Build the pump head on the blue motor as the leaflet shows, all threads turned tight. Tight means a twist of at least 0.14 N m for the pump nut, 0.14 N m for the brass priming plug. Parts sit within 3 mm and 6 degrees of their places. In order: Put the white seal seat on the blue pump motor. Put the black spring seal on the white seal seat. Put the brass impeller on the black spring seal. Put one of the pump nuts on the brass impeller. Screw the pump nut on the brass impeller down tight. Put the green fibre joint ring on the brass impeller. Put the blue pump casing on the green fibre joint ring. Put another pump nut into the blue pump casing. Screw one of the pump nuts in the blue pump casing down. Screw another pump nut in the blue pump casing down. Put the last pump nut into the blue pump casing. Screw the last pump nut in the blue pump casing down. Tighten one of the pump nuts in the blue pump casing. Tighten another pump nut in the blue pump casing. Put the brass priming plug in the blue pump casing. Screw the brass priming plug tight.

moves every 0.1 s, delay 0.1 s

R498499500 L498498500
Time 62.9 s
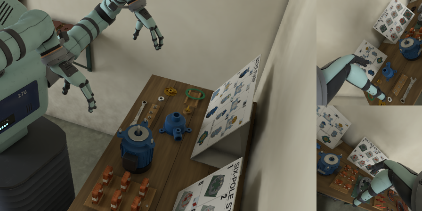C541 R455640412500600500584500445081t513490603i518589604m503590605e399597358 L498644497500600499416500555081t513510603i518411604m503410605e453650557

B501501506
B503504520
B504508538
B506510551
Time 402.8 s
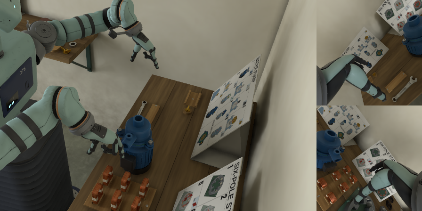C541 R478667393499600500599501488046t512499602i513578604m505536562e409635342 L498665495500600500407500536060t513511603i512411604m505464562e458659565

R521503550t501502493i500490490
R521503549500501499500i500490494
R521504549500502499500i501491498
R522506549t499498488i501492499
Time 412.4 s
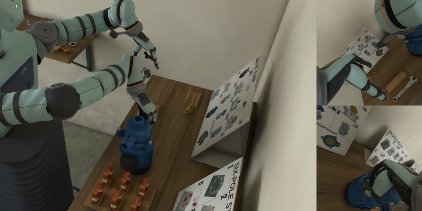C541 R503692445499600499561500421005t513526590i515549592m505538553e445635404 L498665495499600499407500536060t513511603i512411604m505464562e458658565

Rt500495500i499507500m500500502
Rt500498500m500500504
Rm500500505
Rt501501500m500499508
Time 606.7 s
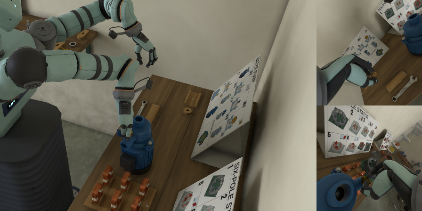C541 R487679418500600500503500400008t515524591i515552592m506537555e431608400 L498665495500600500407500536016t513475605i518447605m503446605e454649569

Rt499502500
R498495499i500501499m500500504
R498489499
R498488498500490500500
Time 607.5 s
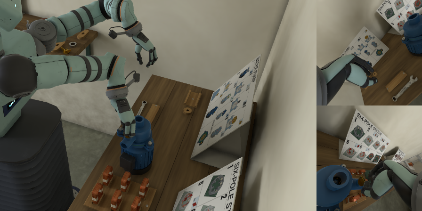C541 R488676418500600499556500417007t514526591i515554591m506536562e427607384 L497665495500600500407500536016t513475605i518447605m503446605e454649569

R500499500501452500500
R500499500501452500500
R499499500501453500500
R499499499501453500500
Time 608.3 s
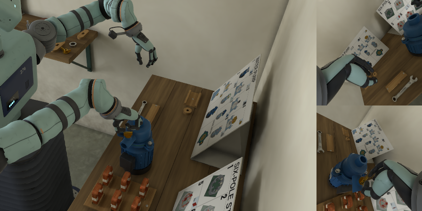C541 R488676418500600498588501547007t514526591i515554591m506536562e419631351 L497665495500600500407500536016t513475605i518447605m503446605e454649569

R500500501502452501500
R499500501502453501500
R499499501501453501500
R498499502501453501500
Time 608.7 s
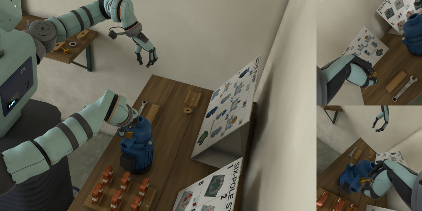C541 R488676418501600499535501594007t514526591i515554591m506536562e425643352 L498665495500600500407500536016t513475605i518447605m503446605e454649569

R498499502501455501500
R498499502501464500500
R498499502501480501500
R498499501500492501500
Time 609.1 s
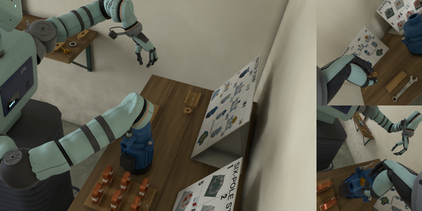C541 R488676419500600501484499599007t514526591i515554591m506536562e433647360 L498665495500600500407500536016t513475605i518447605m503446605e454649569

hold
hold
hold
R499506499500505500500
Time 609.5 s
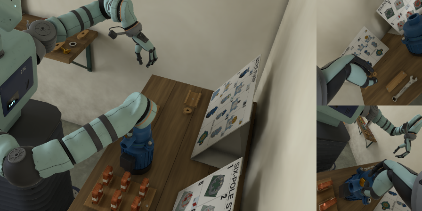C541 R488676419500600501482499598007t514526591i515554591m506536562e433647361 L497665495500600500407500536016t513475605i518447605m503446605e454649570

R499511498500510500500
R498507498500507500500
R498501499
hold
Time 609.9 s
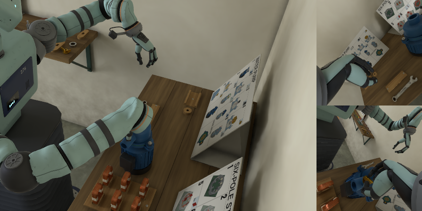C541 R488679418500600500491500600007t514526591i515554591m506536562e432649358 L497665495500600500407500536016t513475605i518447605m503446605e454649570

hold
Ri500499500
Rt500503499i500497499m500500499
Rt500500499i500499500m499500500
Rt500503499i500497499m500500499
R498499500500510500500t500500501i500500501m500500501
R499499499500528500500t500501500i500498500
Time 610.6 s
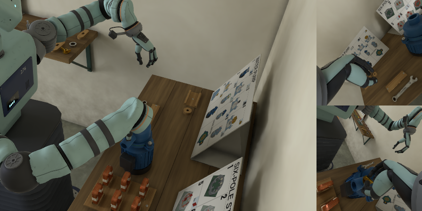C541 R488679419500600500493500600004t514528590i515551591m505536561e431649357 L498665495500600500407500536016t513475605i518447605m503446605e454649569

R499498498500539500500t500499501i500501501
R498498498500542499500e480483483
R498498499500542499500
R499498499500542500500
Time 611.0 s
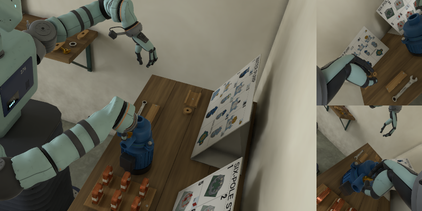C541 R488679418500600499549500587005t514527591i515552592m505536562e422642350 L497665495500600500407500536016t513475605i518447605m503446605e454649570

R500498499500543500500
R500498498500543499500
R499498498500542499500
R498498498501542499500i499499499
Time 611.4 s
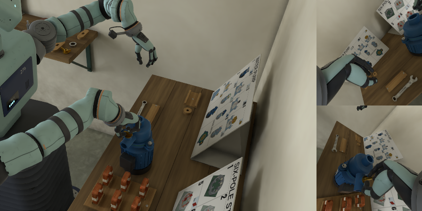C541 R488679418500600499592501539005t514527591i515553592m505536562e420630352 L498665495500600500407500536016t513475605i518447605m503446605e454649569

R498498498501533499500
R498498499500516499500
Ri500498499
hold
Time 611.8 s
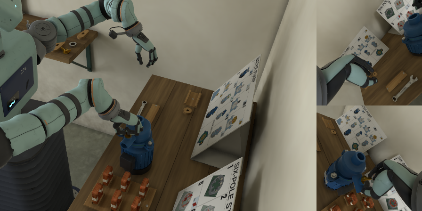C541 R488679418501600500600499502006t514527591i515553592m505536562e421625356 L498665495500600500407500536016t513475605i518447605m503446605e454649569

hold
R497498498500516501500
R497498498500530500500i500497499
R498498499500522499500
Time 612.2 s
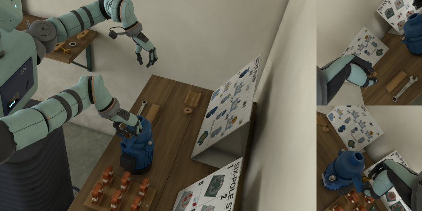C541 R488679418500600500598500479006t514527591i515553592m505536562e423621361 L498665495500600500407500536016t513475605i518447605m503446605e454649569

R498498498500508500500
hold
Rt501501499
R497499497500503500500
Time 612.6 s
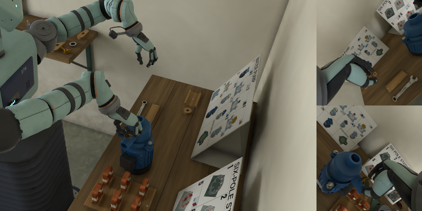C541 R488679418500600499596500473006t514526591i515552592m505536562e424620362 L498665495500600500407500536016t513475605i518447605m503446605e454649569

R496499498500517500500i500497499
R496498498500528500500
R496498498500521500500
Rt502502499
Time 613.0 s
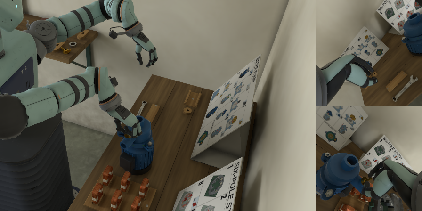C541 R488679418500600499585500447007t512525591i515552592m505536562e426615370 L498666496500600500407500536016t513475605i518447605m503446605e454649569

Rt504503499
hold
R497499497500502500500
R497499498500510500500t504504499
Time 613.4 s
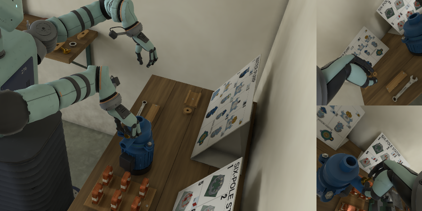C541 R488679418500600499584500445007t513525591i515552592m505536562e426615371 L498665495500600500407500536016t513475605i518447605m503446605e454649569

R497499498500519500500t505504499
R497498498500516500500t505505498i500497498
hold
hold
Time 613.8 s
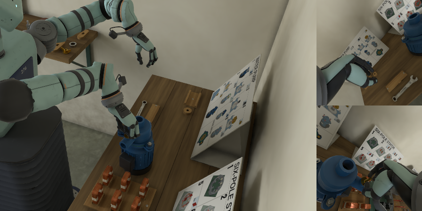C541 R488679418500600499572499431007t512525591i515552592m505536562e428612376 L498665496500600500407500536016t513475605i518447605m503446605e454649569

R496499497501512500500t507506498
R496499498501522500500
R497498498500516500500t508507498
Rt506504499
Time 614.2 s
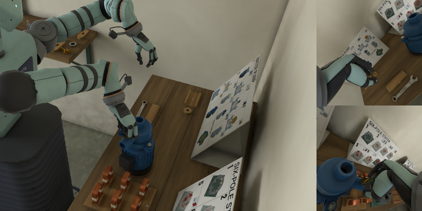C541 R488679418500600500557500418007t510525591i515552592m505536562e428610382 L498665496500600500407500536016t513475605i518447605m503446605e454649569

Rt505506498i500495498m500500498
Rt505508497i501493497m500500497
R498498498500500500500
Rm500500497
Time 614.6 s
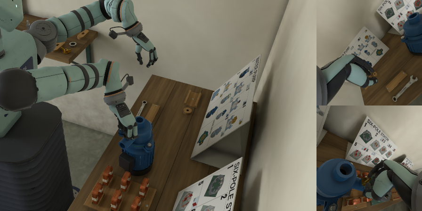C541 R488679417500600500557500418007t510524591i516551592m505536560e428610382 L498665495500600500407500536016t513475605i518447605m503446605e454649569

Rm500500497
hold
R498499499500500500500t505509496m500500497
hold
hold
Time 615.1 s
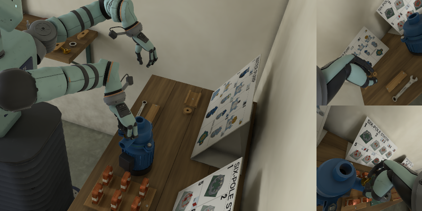C541 R488679417500600499557499418007t510524591i516551592m505536556e429610382 L498665495500600500407500536016t513475605i518447605m503446605e454649569

Rm500500498
hold
R498499499500491500500t505507497i500495497m500500499
R498499499501476500500t504504498i499499498m500500503
R498499498501476500500t504499500i499504500m500500505
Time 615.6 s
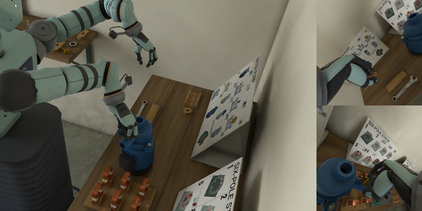C541 R488679418500600499566499425006t511525591i516551591m505536554e428612377 L498665495500600500407500536016t513475605i518447605m503446605e454649569

R498498498500488500500t503498500i499505500m500500505
R498495500t502497500i499506501m500500505
R499491501i499503500m500500504
R499487500t500499500i500501500
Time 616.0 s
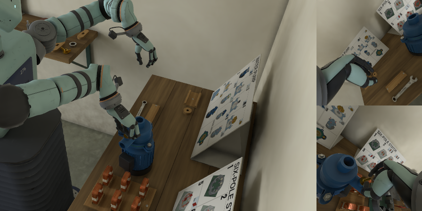C541 R488678417500600499578499437010t515523590i515556591m505536560e426613374 L497665495500600500407500536016t513475605i518447605m503446605e454649569

R499483500
R498486499
R498493499
hold
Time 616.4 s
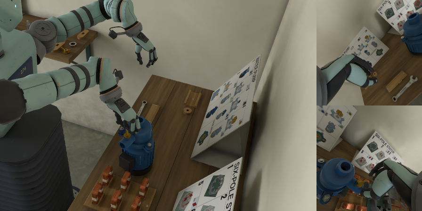C541 R488673417500600499578500437011t515523590i515556591m505536562e425611374 L497665495500600500407500536016t513475605i518447605m503446605e454649569

hold
R499498499
R498495498
R495485493
R492478487501499500500
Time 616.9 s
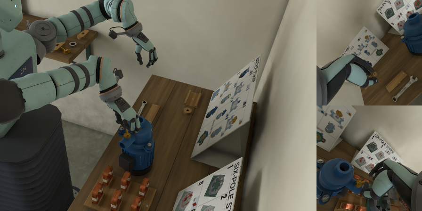C541 R487671417500600499578499437011t515523590i515556591m505536562e423610373 L498665495500600500407500536016t513475605i518447605m503446605e454649569

R489481479501493500500
R486488473500487500500
R485494470500485500500
R485497469500485500500
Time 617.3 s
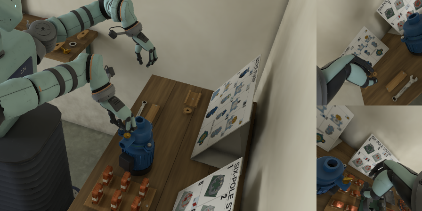C541 R483665407500600500586500448011t515523590i515556591m505536562e414612359 L497665495500600500407500536016t513475605i518447605m503446605e454649569

R485499469500485501500
R485499470500485501500
R485499471500485500500
R484500470500485500500
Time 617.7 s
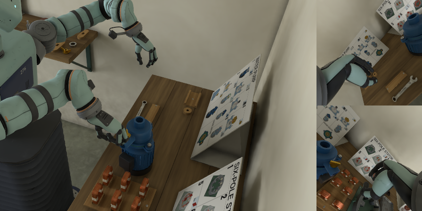C541 R477665393500600500595500470011t515523590i515556591m505536562e400619344 L498665495500600500407500536016t513475605i518447605m503446605e454649569

R484500470500485501500
R486499472500486501500
R491499483500492500500
hold
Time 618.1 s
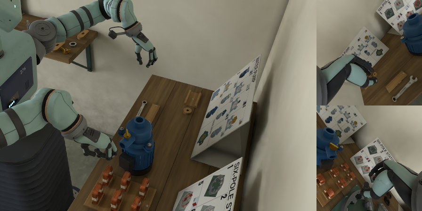C541 R471665381500600500600500491011t515523590i515556591m505536562e388625337 L497665495500600500407500536016t513475605i518447605m503446605e454649569

hold
hold
hold
hold
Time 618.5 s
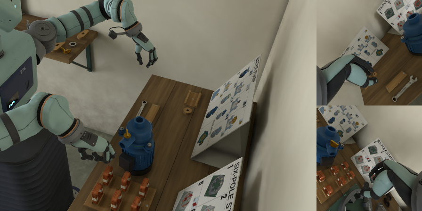C541 R471665381500600500600500491011t515523590i515556591m505536562e388625337 L498665495500600500407500536016t513475605i518447605m503446605e454649569

hold
hold
hold
hold
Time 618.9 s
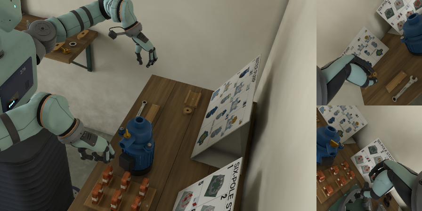C541 R471665380500600500600500491011t515523590i515556591m505536562e388625337 L497665495500600500407500536016t513475605i518447605m503446605e454649569

hold
hold
hold
hold
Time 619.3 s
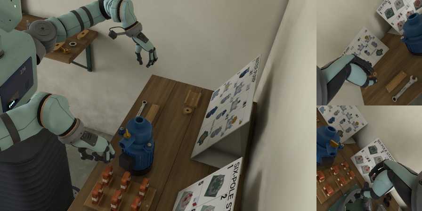C541 R471665381500600500600500491011t515523590i515556591m505536562e388625337 L497665495500600500407500536016t513475605i518447605m503446605e454649569

hold
hold
hold
hold
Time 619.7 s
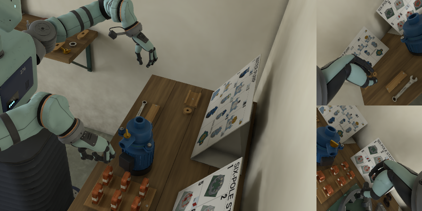C541 R471665381500600500600500491011t515523590i515556591m505536562e388625337 L497665495500600500407500536016t513475605i518447605m503446605e454649569

done
